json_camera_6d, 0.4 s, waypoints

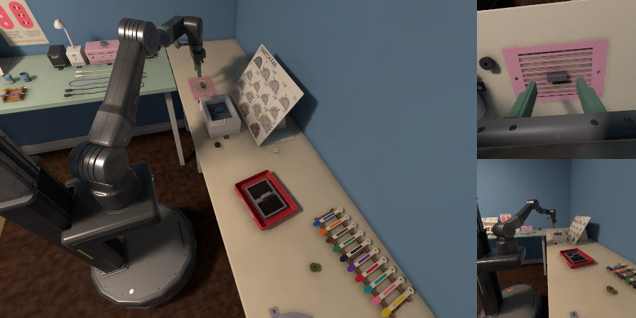R -219 -473 1189, -7 62 78, -33 -75 57, 57. Base. Camera 749, 7 -62 -78
{"arm": {"position": [-0.219, -0.473, 1.189], "rotation": [-0.942, 0.218, -0.254, -0.328, -0.754, 0.570], "gripper": 0.057}, "base": [0.000, 0.000, 0.000]}

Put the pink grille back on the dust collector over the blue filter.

{"arm": {"position": [-0.206, -0.428, 1.256], "rotation": [-0.942, 0.218, -0.254, -0.328, -0.753, 0.570], "gripper": 0.057}, "base": [0.000, 0.000, 0.000]}
